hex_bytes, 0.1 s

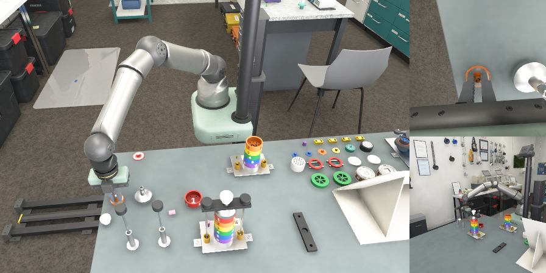R -292 774 574, 0 100 0, 100 0 10, 11. Camera 789, 0 66 75, 100 0 0

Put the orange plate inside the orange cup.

8008017D7800800800EC2
